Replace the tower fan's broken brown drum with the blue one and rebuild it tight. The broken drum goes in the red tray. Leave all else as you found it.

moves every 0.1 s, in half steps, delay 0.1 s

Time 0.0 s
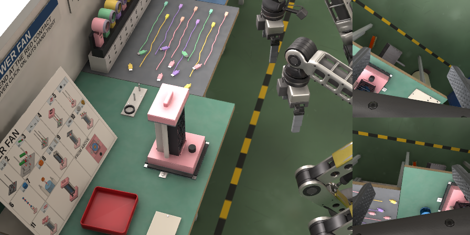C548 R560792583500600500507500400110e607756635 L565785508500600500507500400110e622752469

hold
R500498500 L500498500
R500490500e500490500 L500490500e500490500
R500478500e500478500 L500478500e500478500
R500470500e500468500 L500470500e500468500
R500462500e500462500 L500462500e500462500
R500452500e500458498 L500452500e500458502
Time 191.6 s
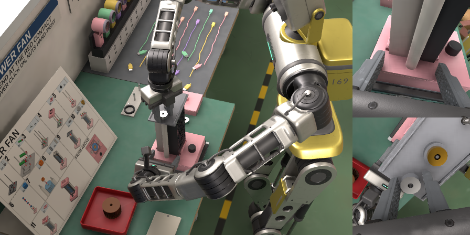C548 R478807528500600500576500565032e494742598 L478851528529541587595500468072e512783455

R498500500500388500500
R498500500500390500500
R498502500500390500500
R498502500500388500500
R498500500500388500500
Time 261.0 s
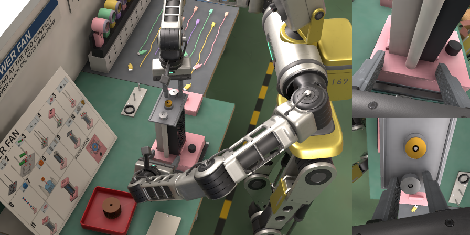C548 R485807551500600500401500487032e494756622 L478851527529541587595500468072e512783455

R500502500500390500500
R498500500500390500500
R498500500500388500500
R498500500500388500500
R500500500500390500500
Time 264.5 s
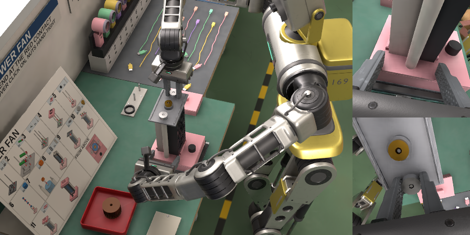C548 R486807551500600500412500547024e494755622 L478851527529541587595500468072e512783455

R498500500500612500500
R498500500500612502500
R498500500500612502500e502486502
R498500500500610502500
R498500500500610502500
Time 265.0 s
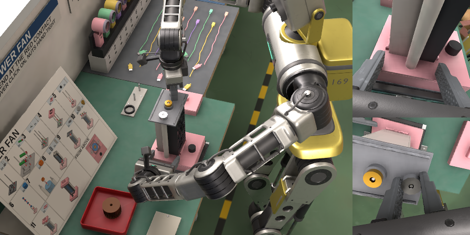C548 R486807551500600500497500600024e495753622 L478851527529541587595500468072e512783455

R498500500500612502500
R498500500500612502500
R498500500500612500500
R498500500500610500500
R498500500500604500500e502484498
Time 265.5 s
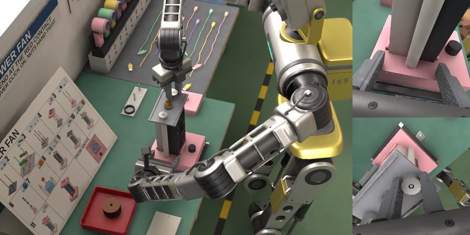C548 R486807551500600500585500553024e495751622 L478851528529541587595500468072e512783455

R498500500500566500500
hold
hold
hold
R498500500500500500510
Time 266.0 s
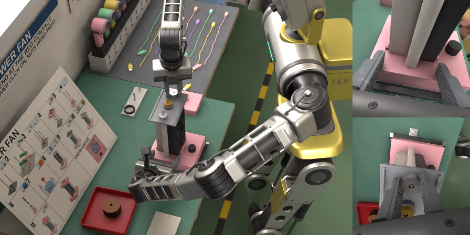C548 R486808551500600500600500507024e495749622 L478851528529541587595500468072e512783455

R498500500500500500508
hold
hold
R498502500500480500500
R498502500500442500500
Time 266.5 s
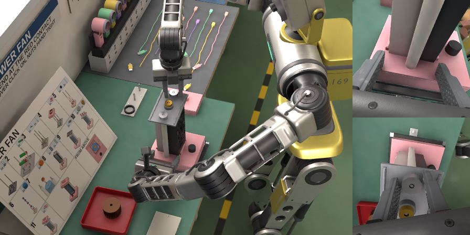C548 R485807551500600500600500507032e495749622 L478851528529541587595500468072e512783455

R500500500500416500500
R500500500500408500500
R498502500500408500500
R498502500500408500500
R500500500500408500500
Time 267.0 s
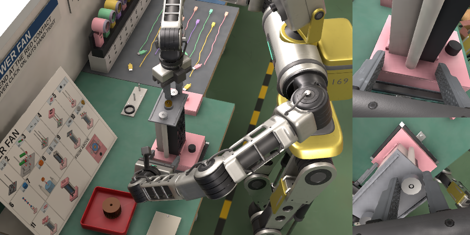C548 R485807551500600500571500571032e495751622 L478851528529541587595500468072e512783455

R500500500500408500500
R498502500500406500500
R498502500500406502500e500502500
R498500498500408502500
R498500500500408500500
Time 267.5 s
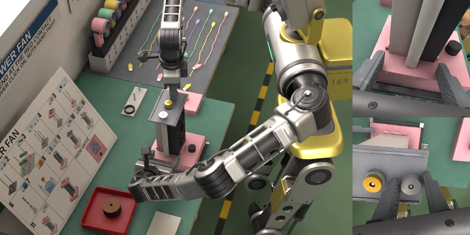C548 R485808551500600500491500600032e495753622 L478851528529541587595500468072e512783455

R498500500500428500500
R498502500500466500500
R500502500
hold
R500500500500500500500
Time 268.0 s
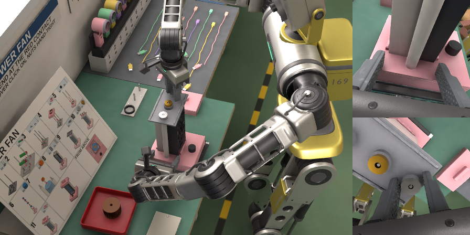C548 R485808551500600500445500583032e495754622 L478851528529541587595500468072e512783455

R498500500500508500467
R498500500500526500500
R498500500500552500500
R498500500500580498500
R498500500500598498500
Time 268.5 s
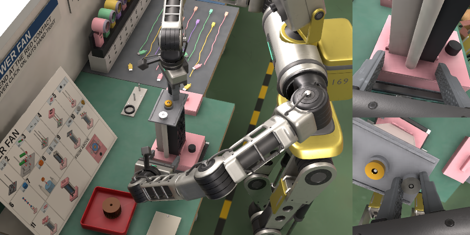C548 R486807551500600500470500595024e495754622 L478851527529541587595500468072e512783455

R498500500500604500500e502486502
R498500500500604498500
R498500500500602498500
R498500500498604500500
R498500500498604500500
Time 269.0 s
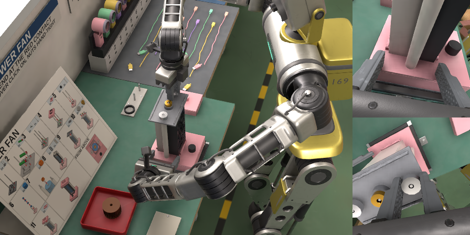C548 R486807551499600500560500580024e495751622 L478851527529541587595500468072e512783455

R498500500498604500500
R498500500498604500500
R498500500498582500500
R498500500498540500500
R498500500498512500500
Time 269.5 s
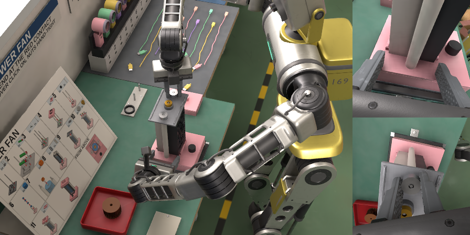C548 R486808551500600500600500509024e495750622 L478851527529541587595500468072e512783455

hold
hold
R498500500498502500510
R498500500498500500508
hold
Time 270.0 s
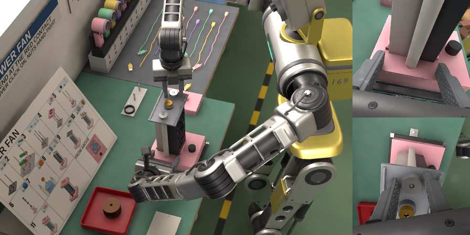C548 R485807551500600500600500506034e495750622 L478851527529541587595500468072e512783455

R500502498500500500500
R500502498500480500500
R498502500500442500500
R498500500500416500500
R498500500500408500500e500502500
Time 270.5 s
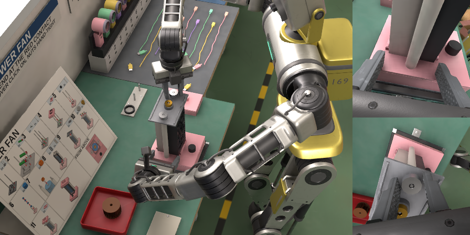C548 R485808551500600500594500534032e495750622 L478851527529541587595500468072e512783455

R500500500500408500500
R500500500500408500500
R498500500500408500500
R498502500500408500500
R498502500500406500500
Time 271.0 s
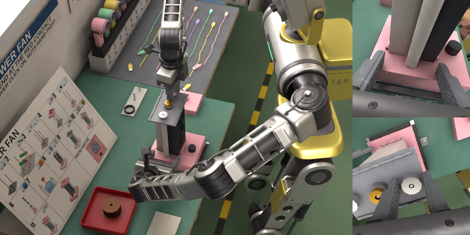C548 R485807551500600500535500594032e495752622 L478851528529541587595500468072e512783455

R500500500500406500500
R498500500500408500500
R498502500500408500500
R498502500500428500500
R500500500500464500500
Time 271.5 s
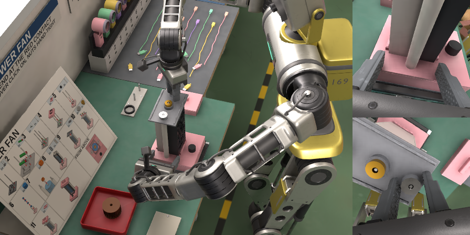C548 R485808551500600500452500588032e495754622 L478851527529541587595500468072e512783455

hold
hold
hold
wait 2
R498496500
R498490500
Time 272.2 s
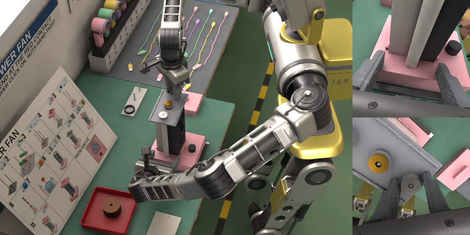C548 R486807551500600500444500583032e495754622 L478851527529541587595500468072e512783455

R498480500
R498470500e502476498
R499466506500506500500
R502468516500514500500
R504478537500522500500
